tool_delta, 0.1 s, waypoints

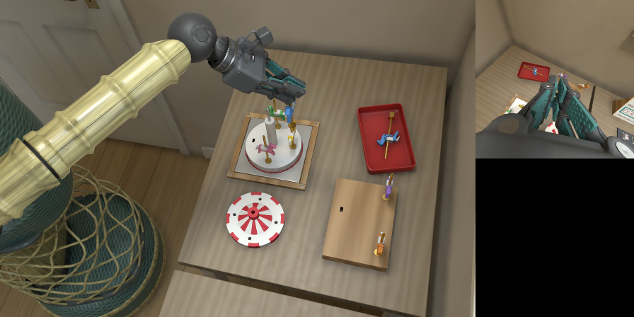R -10 788 602, 71 71 -4, -7 0 -100, 5. Camera 1177, -13 86 50, 99 15 0

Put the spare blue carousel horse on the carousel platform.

R461451461500499501495
